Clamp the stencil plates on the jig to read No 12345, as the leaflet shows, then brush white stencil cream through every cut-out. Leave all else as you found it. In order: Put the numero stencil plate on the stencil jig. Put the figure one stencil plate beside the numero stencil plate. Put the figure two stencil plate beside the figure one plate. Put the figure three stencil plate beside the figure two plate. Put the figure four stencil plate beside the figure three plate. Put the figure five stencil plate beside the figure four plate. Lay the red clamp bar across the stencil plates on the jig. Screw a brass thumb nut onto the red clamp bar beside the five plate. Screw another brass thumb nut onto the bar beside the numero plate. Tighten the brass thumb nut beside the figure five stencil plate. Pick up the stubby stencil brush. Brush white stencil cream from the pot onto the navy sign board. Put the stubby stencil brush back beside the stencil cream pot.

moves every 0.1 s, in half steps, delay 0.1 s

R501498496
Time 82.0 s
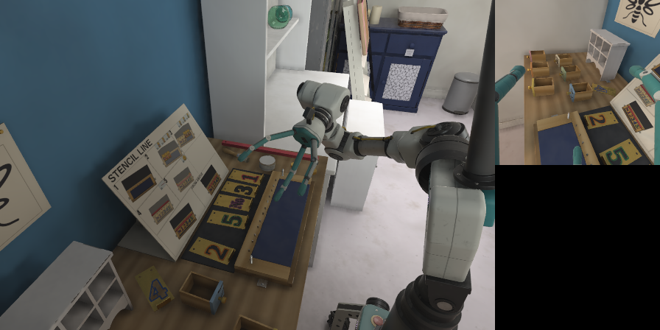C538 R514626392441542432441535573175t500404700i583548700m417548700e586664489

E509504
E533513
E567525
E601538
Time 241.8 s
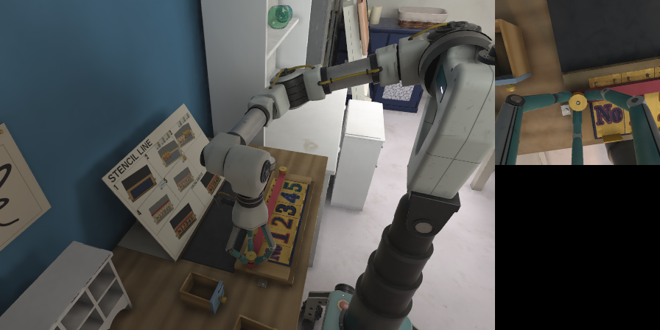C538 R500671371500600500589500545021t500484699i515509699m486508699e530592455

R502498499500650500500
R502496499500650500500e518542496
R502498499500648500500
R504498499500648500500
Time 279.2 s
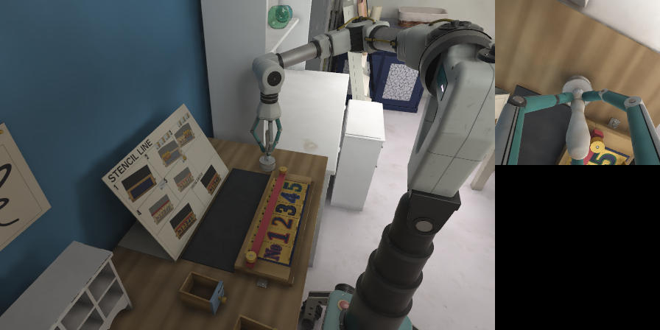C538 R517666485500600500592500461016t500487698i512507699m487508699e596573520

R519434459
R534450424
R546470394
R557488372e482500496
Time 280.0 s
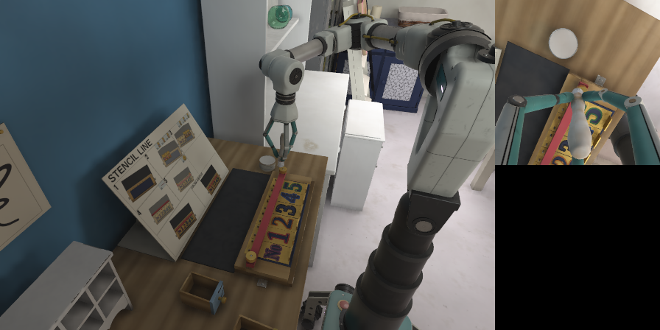C538 R528656460499600500592501461016t500487698i512507699m487508699e593571520

R520540456
R509550479
R503548490
R499538485
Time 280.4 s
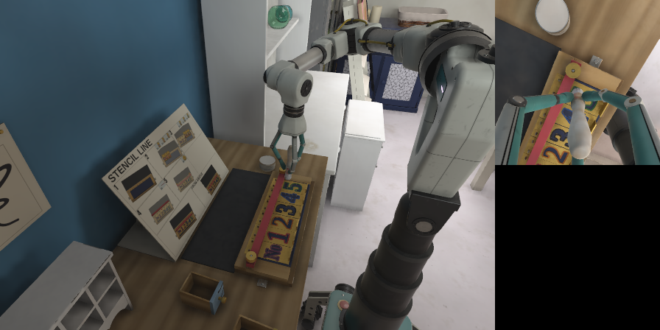C538 R533662451500600500592500461016t500487698i512507699m487508699e589575518

R495526476
R500514466
R510506462
R526502465t500511496i478492491m521492492
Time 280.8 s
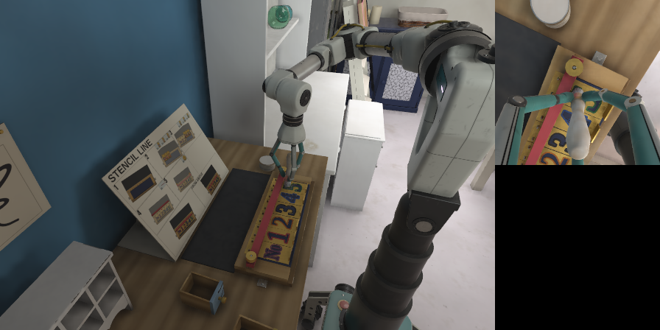C538 R532667448500600500592500461016t500487698i512507699m487508699e586578516

R539502473e510500503
R549502482e522496509
R549502495
R538502511
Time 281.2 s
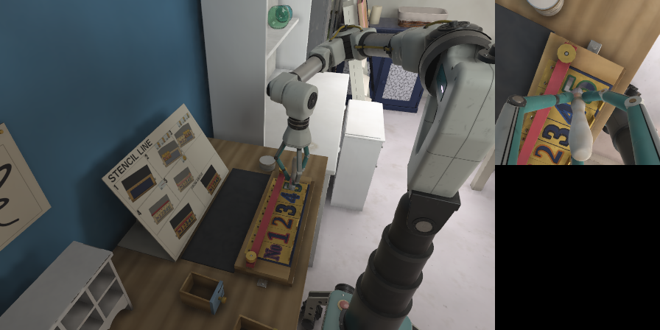C538 R537667444500600500592500461015t500487698i512507699m487508699e585578516

R523502528
R497502533
R474502529
R457502522
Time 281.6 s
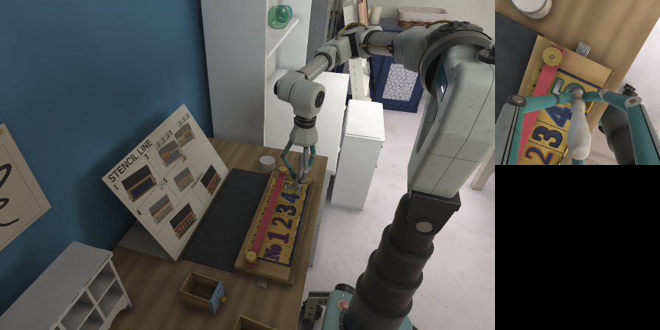C538 R541667447500600500592500461016t500487698i512508699m487508699e591577518

R452502513
R457502494
R469500475
R492502467
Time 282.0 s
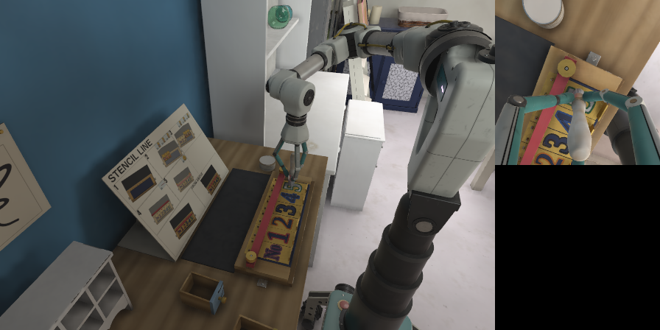C538 R534667450500600500592500461016t500488698i512508699m487509699e588577517

R515502465t500509497m520490492
R538502469
R549502476
R549502493e532494512
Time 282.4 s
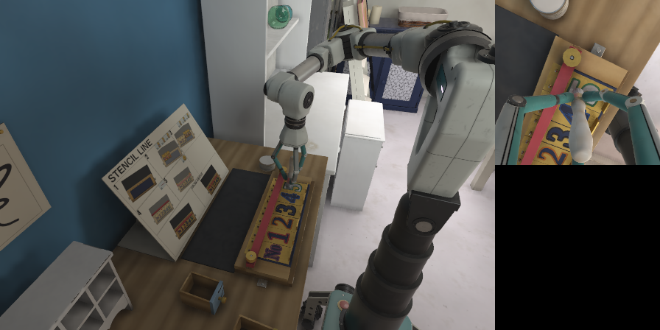C538 R534667445500600500592500461016t500487698i512508699m487508699e585579516

R542502510
R524502525
R503502531
R481502530
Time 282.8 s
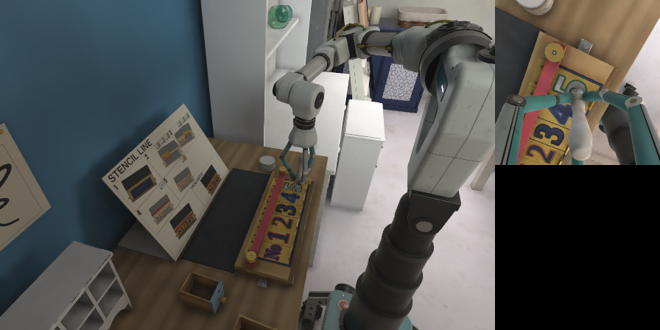C538 R540667445500600500592500461016t500487698i512508699m487508699e589578517

R464502524
R456502518
R456502514
R469502509
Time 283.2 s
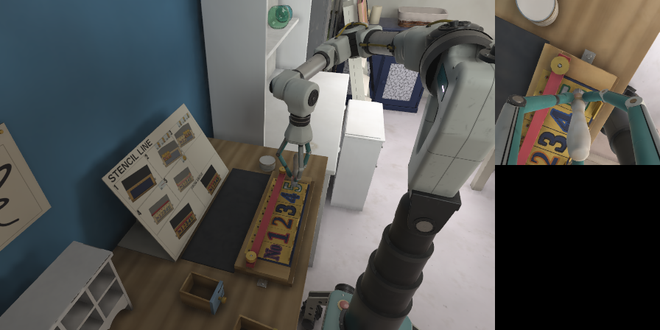C538 R537667449500600499592500461016t500487698i512508699m487509699e590577518

hold
hold
hold
hold
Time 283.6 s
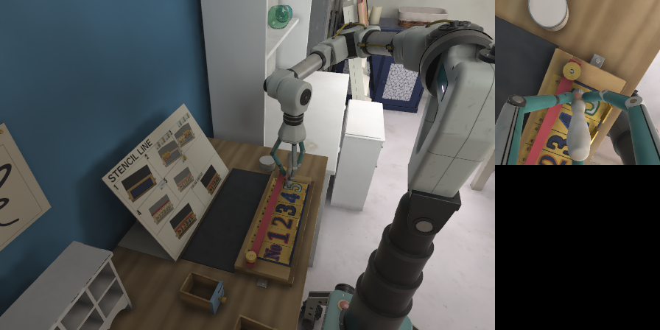C538 R533667451500600500592500461016t500487698i512508699m487509699e588577517

R497492491
R494482477
R485482448m522491492
R479486425
R479500425e431512470
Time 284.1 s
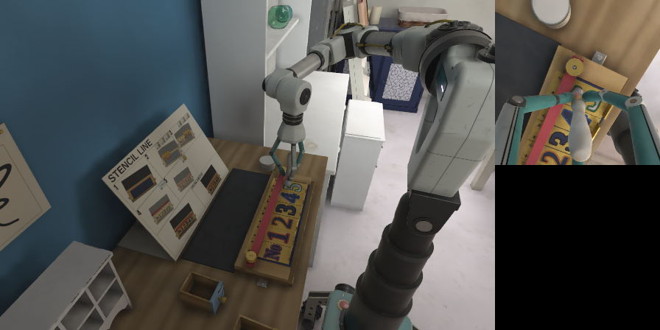C538 R532666448500600500592500461016t500487698i512508699m487509699e585577516

R482510439
R487514452
R492510456
R502506459
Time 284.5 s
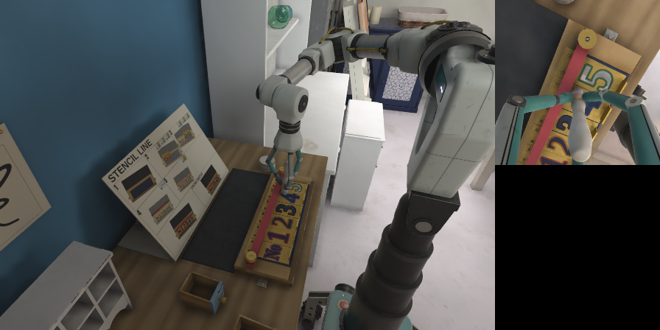C538 R528667437500600500592500461016t500487698i512508699m487509699e575580511

R516502462
R533502469
R544502475
R549502488
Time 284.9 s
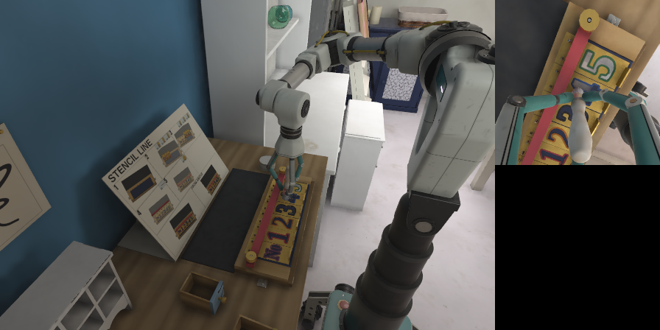C538 R530667432500600500592500461016t500487698i512508699m487509699e571581509

R546502502
R530502519
R511502530
R486502531
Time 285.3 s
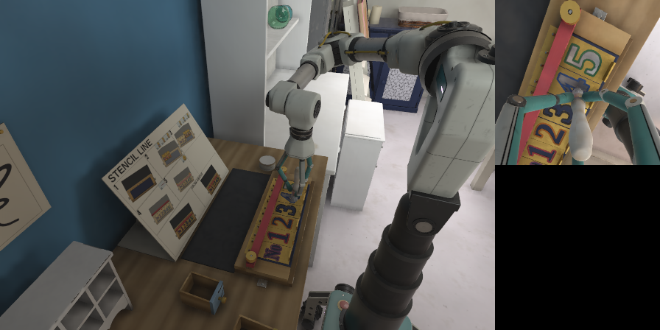C538 R536667431500600500592500461016t500487698i512508699m487509699e574582510

R467502527
R455502517
R451500505
R461500487e474496486
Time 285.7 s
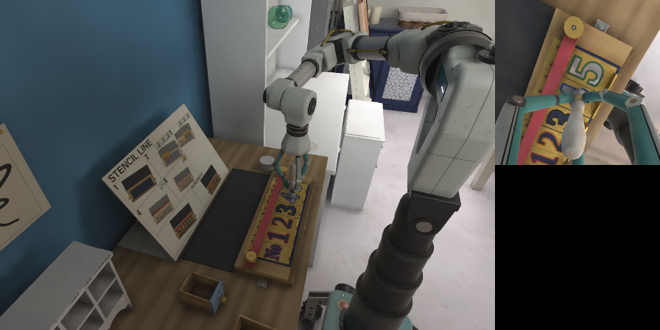C538 R533667436500600500592500461016t500487698i512508699m487509699e576581512

R476502470
R504502464
R527502469
R544502475
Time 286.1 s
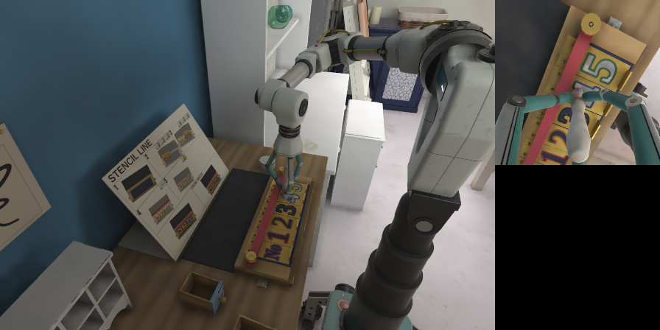C538 R528667433500600500592500461016t500487698i512508699m487509699e571581509

R551502481
R546500498
R534496511
R509490507
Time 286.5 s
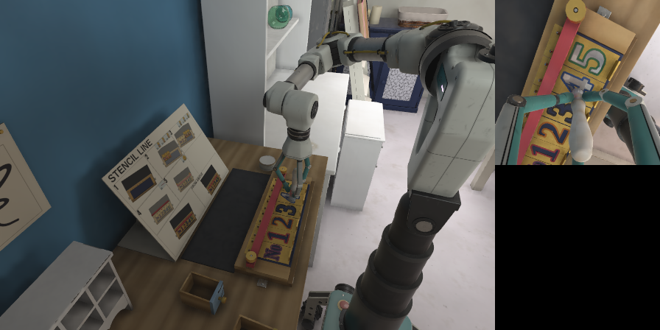C538 R535667430500600500592500461016t500487698i512508699m487508699e572582509

R479484491
R447484466
R427490452
R435502456
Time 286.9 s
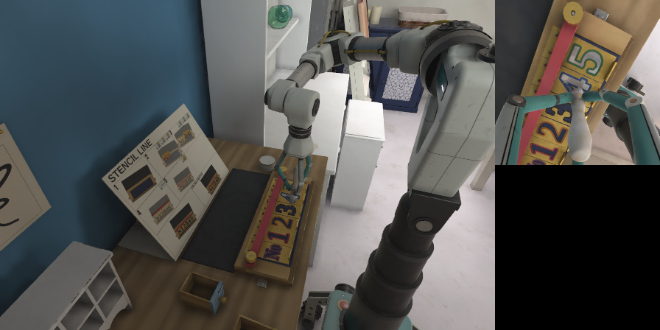C538 R533665430500600500592500461016t500487698i512508699m487509699e571581509

R453514466e460506472
R473514467
R486510462
R502504459
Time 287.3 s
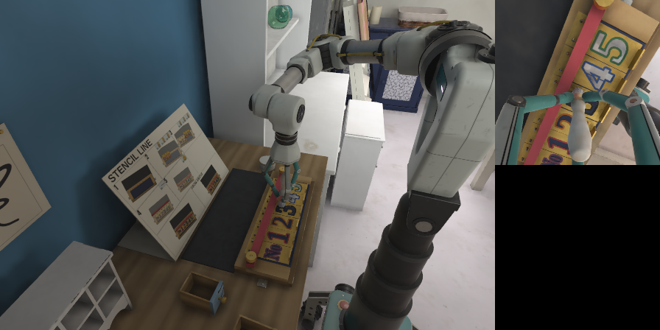C538 R524667424500600500592500461016t500487698i512508699m487509699e562583503

R520502461
R538502469
R549502476t500509498m522491491
R549502493
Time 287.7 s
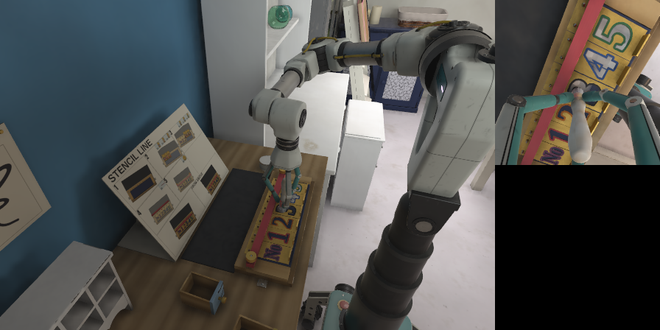C538 R526667418500600500592500461016t500487698i512508699m487509699e558584499

R543502508
R525502523
R507502531
R483502530
